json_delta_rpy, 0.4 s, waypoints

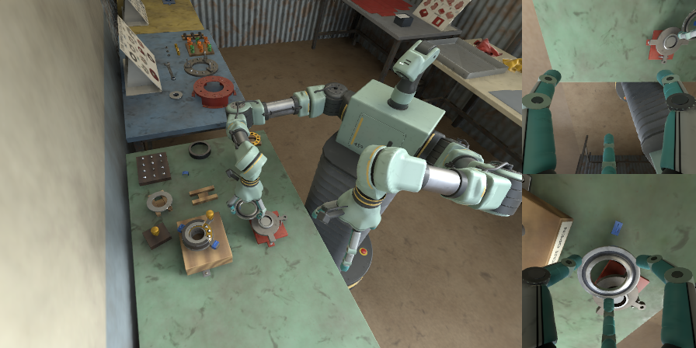R 515 -221 83, 0 0 -100, -88 48 0, 87, tips 0 -52 146, 44 26 147, -44 25 147. L 543 108 332, 0 0 -100, 0 -100 0, 142, tips 0 82 147, 71 -41 147, -71 -41 147. Base. Camera 961 142 928, -53 -38 -75, -65 76 7

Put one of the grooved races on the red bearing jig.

{"right": {"position": {"x": -15.6, "y": 75.6, "z": -1.5}, "rotation": {"roll": 0.0, "pitch": 0.0, "yaw": -0.8}, "grip": 0.51, "thumb": {"thumb_x": 0.0, "thumb_y": 29.6, "thumb_z": -6.5}, "index": {"index_x": -39.1, "index_y": -23.1, "index_z": -14.0}, "middle": {"middle_x": 38.5, "middle_y": -22.4, "middle_z": -13.8}}, "left": {"position": {"x": -0.2, "y": -0.2, "z": 0.1}, "rotation": {"roll": 0.0, "pitch": -0.1, "yaw": 0.0}}, "base": {"forward": -0.7, "left": 0.2, "turn_left": 0.1}}
